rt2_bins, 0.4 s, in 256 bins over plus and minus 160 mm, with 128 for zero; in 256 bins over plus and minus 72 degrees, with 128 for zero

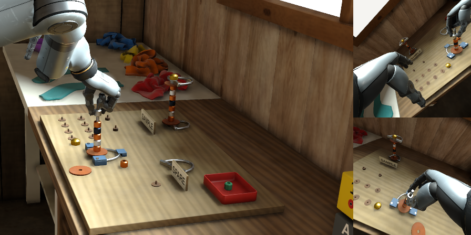R 519 47 152, -5 33 -94, 99 -7 -8, 5, tips 16 30 124, 25 60 125, 6 45 64, -14 43 56. L 441 300 240, -1 0 -100, -99 16 1, 96, tips 17 13 122, 29 -106 123, 6 -107 125, -18 -107 121. Base. Camera 116 -1359 630, 39 87 -32, 92 -39 7

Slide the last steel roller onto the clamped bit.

0 128 128 119 128 128 128 255 128 128 128 128 128 128 128 128 128 128 128 128 128 128 128 128 128 128 0 128 128 128 128 128 128 128 128 128 128 128 128 128 128 128
